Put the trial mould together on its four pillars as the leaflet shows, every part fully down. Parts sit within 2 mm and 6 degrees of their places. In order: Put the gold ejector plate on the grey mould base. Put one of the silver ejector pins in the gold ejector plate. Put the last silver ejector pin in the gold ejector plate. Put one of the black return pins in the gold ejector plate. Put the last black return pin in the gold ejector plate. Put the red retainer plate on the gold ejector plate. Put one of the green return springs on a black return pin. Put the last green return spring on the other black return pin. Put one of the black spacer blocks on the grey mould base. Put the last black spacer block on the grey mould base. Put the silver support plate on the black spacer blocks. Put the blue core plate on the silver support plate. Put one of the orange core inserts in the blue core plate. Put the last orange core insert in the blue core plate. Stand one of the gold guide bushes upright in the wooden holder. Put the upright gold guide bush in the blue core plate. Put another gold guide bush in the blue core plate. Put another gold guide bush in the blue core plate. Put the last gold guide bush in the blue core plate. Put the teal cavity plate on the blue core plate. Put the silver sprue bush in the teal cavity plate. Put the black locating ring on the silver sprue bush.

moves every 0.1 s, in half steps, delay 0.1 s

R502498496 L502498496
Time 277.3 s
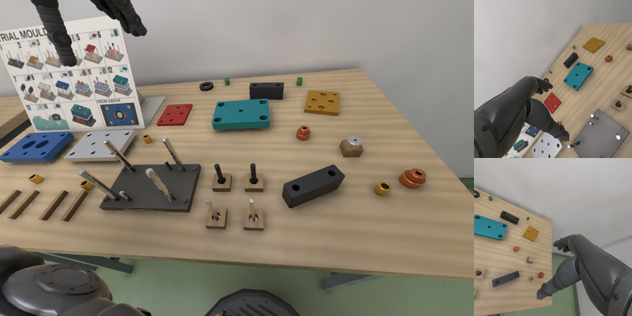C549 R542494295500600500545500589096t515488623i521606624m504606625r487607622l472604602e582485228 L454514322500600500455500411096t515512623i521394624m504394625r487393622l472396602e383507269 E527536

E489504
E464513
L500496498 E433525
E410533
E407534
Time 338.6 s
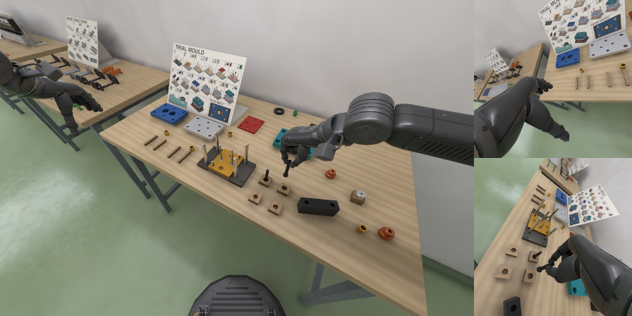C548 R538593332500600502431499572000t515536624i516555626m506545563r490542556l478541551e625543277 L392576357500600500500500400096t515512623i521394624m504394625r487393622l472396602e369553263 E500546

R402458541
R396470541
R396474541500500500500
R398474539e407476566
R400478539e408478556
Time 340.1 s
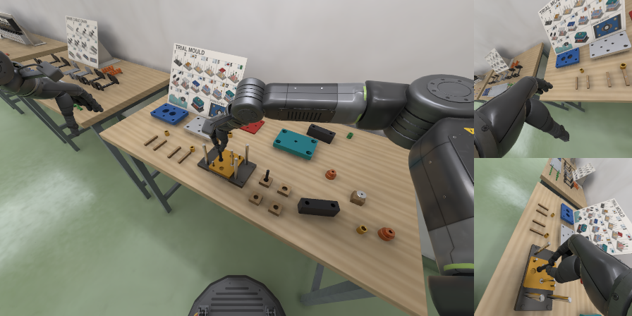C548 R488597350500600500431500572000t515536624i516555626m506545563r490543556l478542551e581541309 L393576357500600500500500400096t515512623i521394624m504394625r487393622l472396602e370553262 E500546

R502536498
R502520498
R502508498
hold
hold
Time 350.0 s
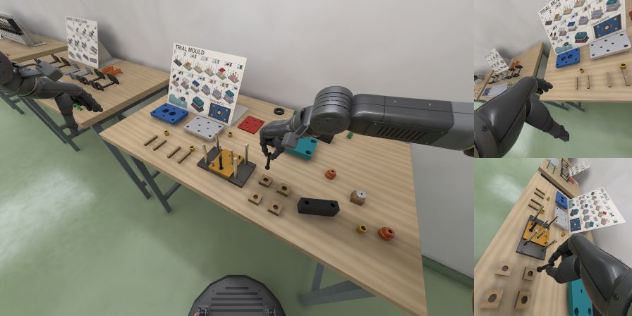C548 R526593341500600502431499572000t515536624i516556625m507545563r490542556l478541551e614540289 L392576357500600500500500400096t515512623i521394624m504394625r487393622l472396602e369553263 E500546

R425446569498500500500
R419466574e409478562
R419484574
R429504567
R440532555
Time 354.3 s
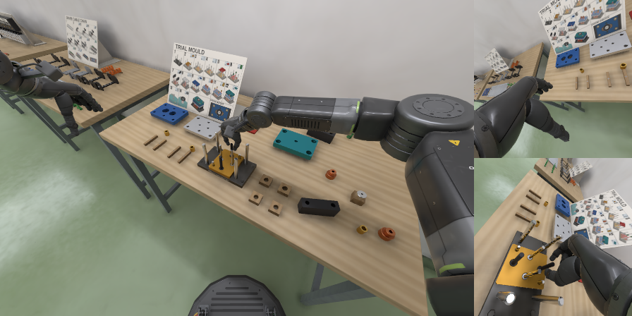C548 R497610365499600504431496572010t515529624i515564626m507543568r490541560l478540554e584548309 L393576357500600500500500400096t515512623i521394624m504394625r487393622l472396602e370553262 E500546

Rm500500502r500500502l500500502
Rm500500502r500500502l500500502
Rm500500502
Rm500500502r500500502
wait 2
R502490498
R504478500
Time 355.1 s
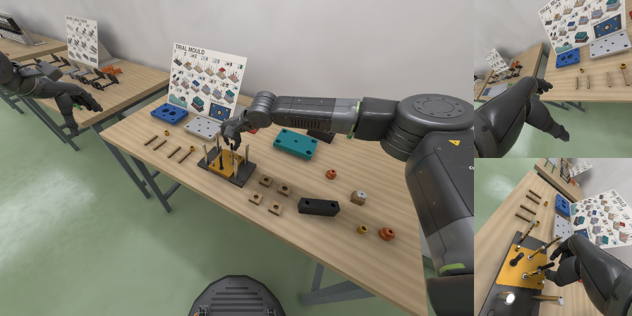C548 R497610365499600504431496572011t515528624i515565626m506543574r490541566l479539559e584548309 L393576357500600500500500400096t515512623i521394624m504394625r487393622l472396602e370553262 E500546

R514458507500496500500
R529446517500492500500e512476493
R547454528500488500500
R557472531498488500500
R547488526498490500500
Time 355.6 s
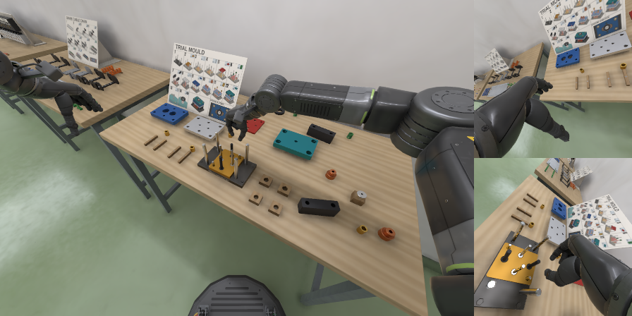C548 R503601370499600504427497568011t515528624i515565626m506543574r490541566l479539559e586545308 L393576357500600500500500400096t515512623i521394624m504394625r487393622l472396602e370553262 E500546

R531494517500492500500
R512496505500496500500
hold
hold
R502498498
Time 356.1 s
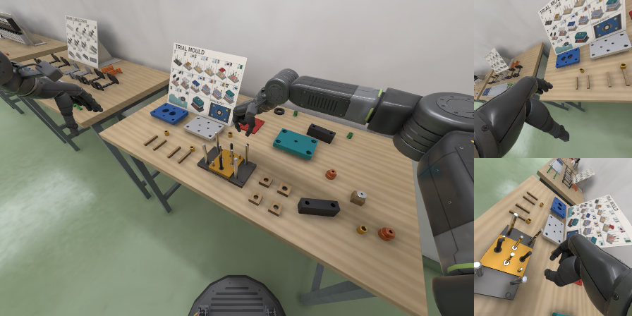C548 R508600373498600502424497565011t515528624i515565626m506543574r490541566l479539559e588547307 L392576357500600500500500400096t515512623i521394624m504394625r487393622l472396602e369553262 E500546

hold
B503501500
B512502499
B526505498
B538507498
B547509497
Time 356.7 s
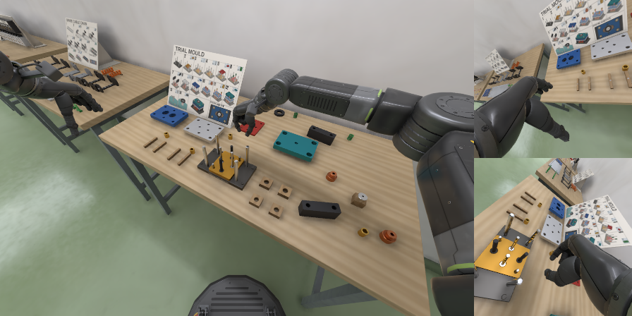C548 R508599374498600503424497565011t515528624i515565626m506543574r490541566l479539559e588547310 L392575358500600501500501400096t515512623i521394624m504394625r487393622l472396602e369553265 E500546

B552510497
B552510496
B547509497
B540507497
B528505498
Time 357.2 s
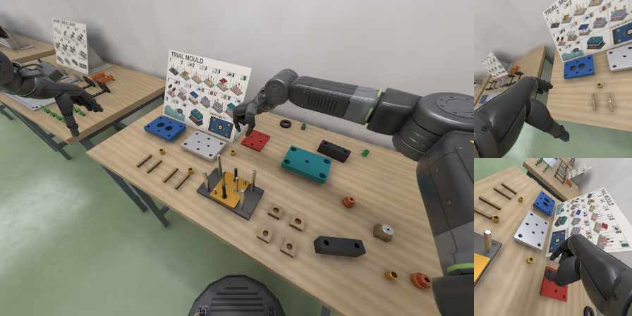C548 R508601372499600502424498565011t515528624i515565626m506543574r490541566l479539559e589547306 L393576357500600499500499400096t515512623i521394624m504394625r487393622l472396602e370553261 E500546

B515503499
hold
hold
hold
hold
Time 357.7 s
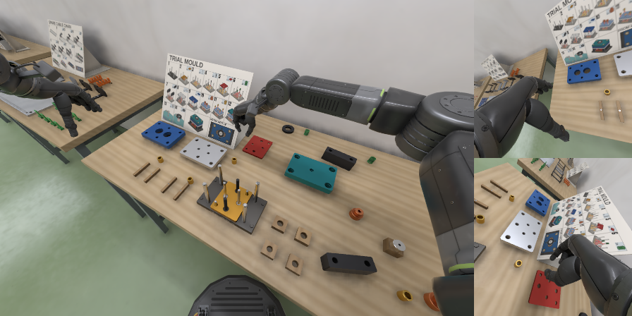C548 R508600372499600503424497565011t515528624i515565626m506543574r490541566l479539559e589546307 L393576356500600500500500400096t515512623i521394624m504394625r487393622l472396602e369553261 E500546

hold
hold
hold
hold
hold
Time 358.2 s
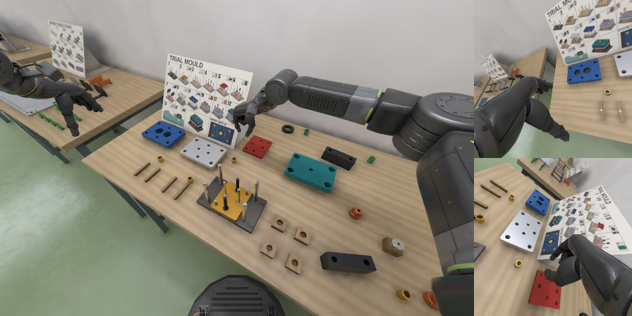C548 R508600373499600502424497565011t515528624i515565626m506543574r490541566l479539559e588547307 L392576357500600500500500400096t515512623i521394624m504394625r487393622l472396602e370553262 E500546

hold
hold
R506504502500498500500t500494500i499506500
R514512505500496500500t500489500i499511500
R531526515500492500500t500484500i500516500
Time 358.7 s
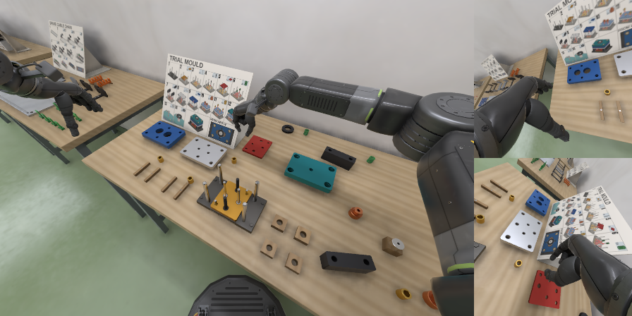C548 R508600373499600503423497564012t515527624i515566626m506543574r490541566l479539559e588547307 L392576357500600500500500400096t515512623i521394624m504394625r487393622l472396602e369553262 E500546

R545540526498490500500t500483500i500517500
R560556535498486500500t500482500i500517500
R566566539498484498500t500482500i500517500
R558566533498486498500t500484499i500516498
R541558524498490500500t500487498i500512497
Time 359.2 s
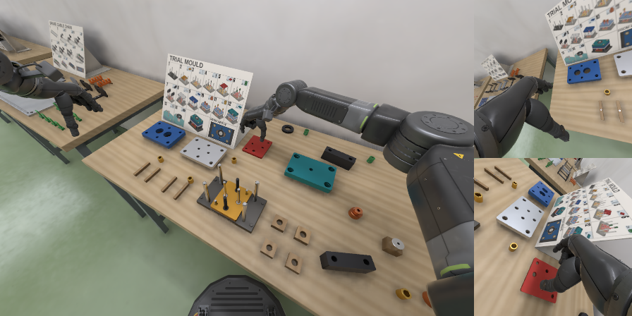C548 R519612380499600501418499557052t515501625i515593626m506543574r490541566l479539559e589557307 L392576357500600500500500400096t515512623i521394624m504394625r487393622l472396602e369553262 E500546

R523542511500494500500i500507498
R510526502
R502508498
hold
hold
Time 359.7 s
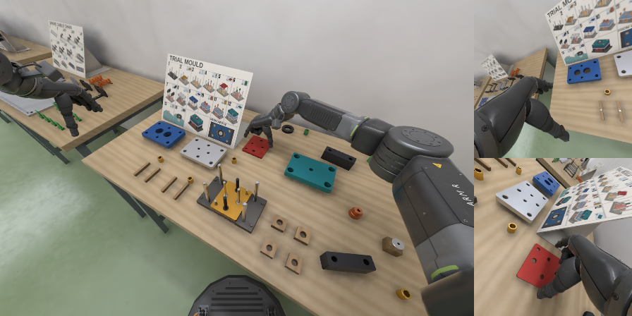C548 R524621384499600500415499553071t515488623i515606624m506543574r490541566l479539559e586564307 L392576357500600500500500400096t515512623i521394624m504394625r487393622l472396602e369553262 E500546

R502498498
hold
Ri501500500m500500502
Ri504500500m499502516
Ri506500500m499517537
Ri507501500m500548546
Rm501558532
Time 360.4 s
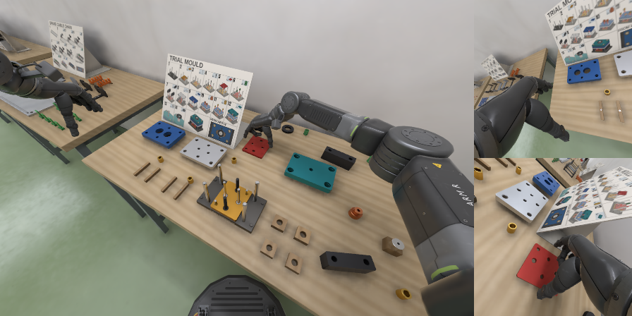C548 R524622384500600500415499553075t515488623i520605624m505551603r490541566l479539559e586564307 L392576357500600500500500400096t515512623i521394624m504394625r487393622l472396602e369553262 E500546

Rm501540512
Rm501521501
hold
Rm500505500
hold
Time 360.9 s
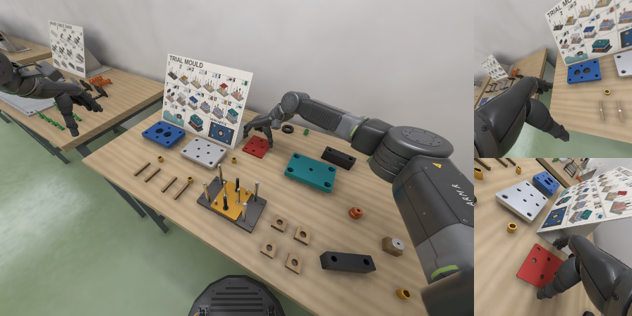C548 R524621384500600500415499553096t515488623i523606624m506606625r490541566l479539559e586564307 L392576357500600500500500400096t515512623i521394624m504394625r487393622l472396602e369553262 E500546

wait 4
R502504498
R502514500500498500500
R502526500e490510502
R502532500
R502528498
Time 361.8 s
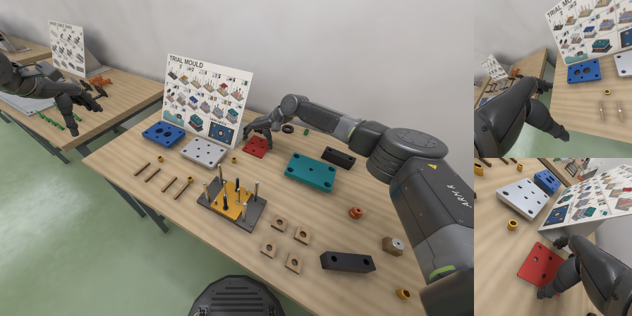C548 R524625384500600500415500552096t515488623i523606624m506606625r490541566l479539559e585565308 L392576357500600500500500400096t515512623i521394624m504394625r487393622l472396602e369553262 E500546

R502518498
R502506498
hold
hold
hold
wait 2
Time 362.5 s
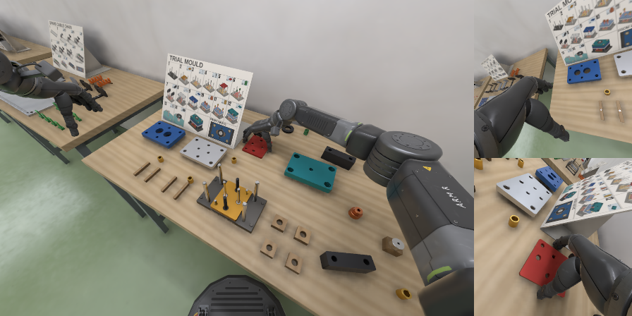C548 R524628384499600500415499552096t515488623i523606624m506606625r490541566l479539559e585567308 L392576357500600500500500400096t515512623i521394624m504394625r487393622l472396602e369553262 E500546

hold
Rm501500500
hold
R502500498
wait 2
Rt500509502i501491502m500495501
Rt500515502i501485502m500490501
Rt500514501i500485501m500487500
Rt500501500i499500500m500488500
R504500498500500500500t501503501i499498501m500493501
Rt501515502i499490502m500495501r500500498l500500499
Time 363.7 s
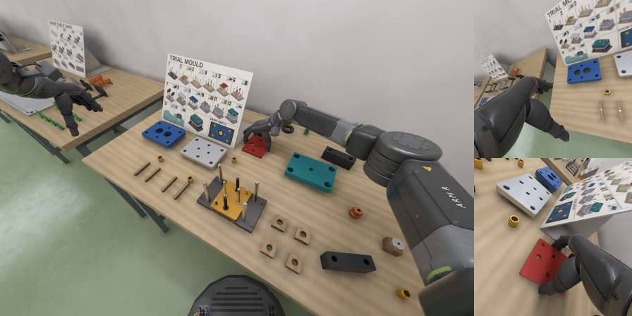C548 R524628384499600501415499552089t515495624i524599624m506600625r490541566l479539559e585567307 L392576357500600500500500400096t515512623i521394624m504394625r487393622l472396602e369553262 E500546

Rt501528502i499484502m500491501r500500497l500500497
Rt501535500i499481501m500486500l501500497
Rr500500497
R502500498t500533499i499480501r500500497l501501498
Rm499486500l500501498
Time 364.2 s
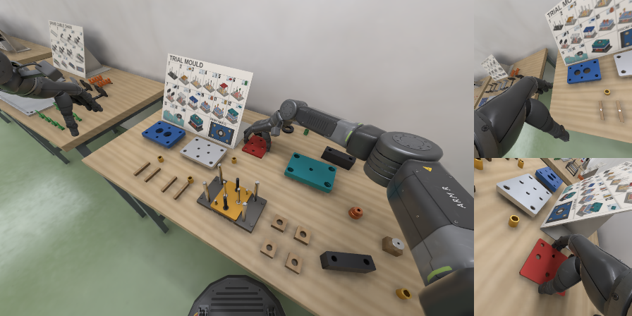C548 R524628384499600501415499552087t515497624i524599625m507599625r490541563l479539556e585567307 L392576357500600500500500400096t515512623i521394624m504394625r487393622l472396602e369553262 E500546

Rr500500497l500500498
Rl500500498
Rt502532500r500501497l502498501
Ri499485502l501500505
Rl502500505
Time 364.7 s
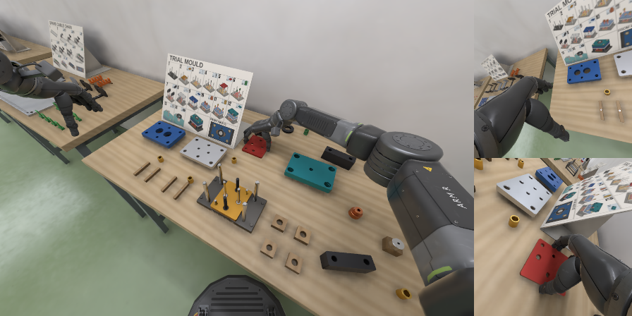C548 R524628384499600501415499552087t514497624i524598625m506599625r490541559l480539554e585567307 L392576357500600500500500400096t515512623i521394624m504394625r487393622l472396602e369553262 E500546

Rl500500505
Rm500488501l500500505
Rl500500505
Rl500501505
Rl500501505
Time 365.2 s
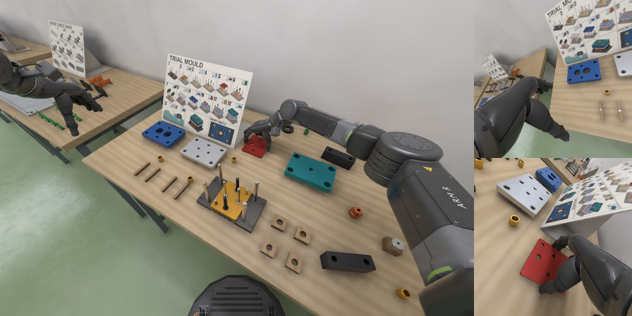C548 R524628384499600501415499552087t514497624i524599625m507600625r490542558l479539562e585567307 L392576357500600500500500400096t515512623i521394624m504394625r487393622l472396602e369553262 E500546

Rl500501505
Ri499483502m499489501l501502505
Rl501502505
hold
hold
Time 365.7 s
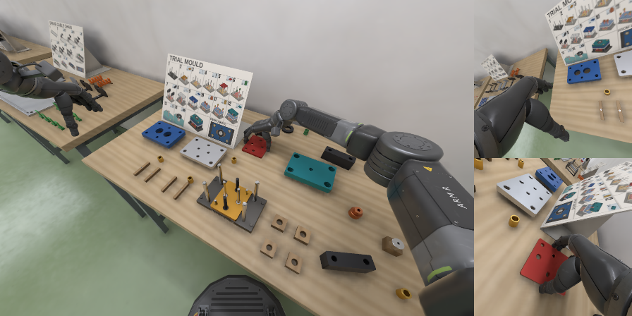C548 R524628384499600501415499552087t514497624i524599625m506600625r490542558l479541570e585567308 L392576357500600500500500400096t515512623i521394624m504394625r487393622l472396602e369553262 E500546

Rl502496500
Rm499490501l500501504
Rl499502505
Rl499503506
Rl499503505
Rl499504505
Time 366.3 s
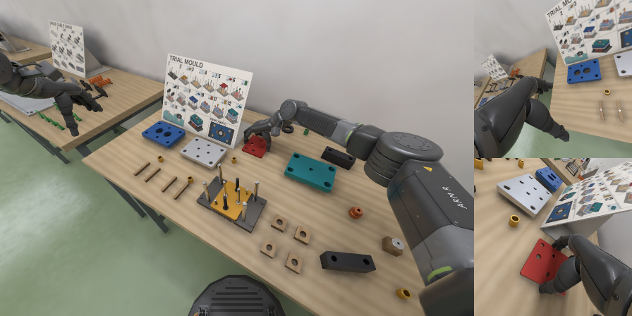C548 R524628384499600501415499552087t514497624i524599625m506600625r490542558l478542575e585567308 L392576357500600500500500400096t515512623i521394624m504394625r487393622l472396602e369553263 E500546

Rl499504505
Rl500504505
Rl500505505
hold
hold
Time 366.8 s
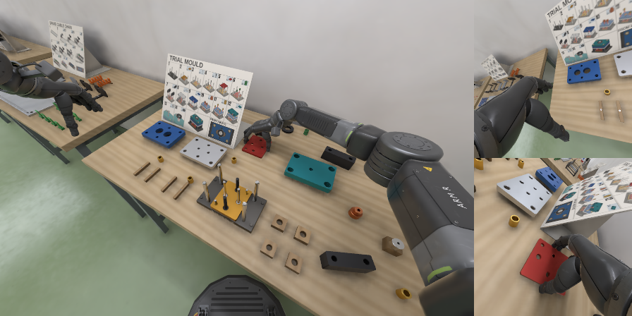C548 R524628384499600501415499552087t514497624i524599625m506600625r490542558l476548583e585567308 L392576357500600500500500400096t515512623i521394624m504394625r487393622l472396602e369553263 E500546

Rl501496501
Rl500501503
Rl500504504
Rl499506505
Rl500504504
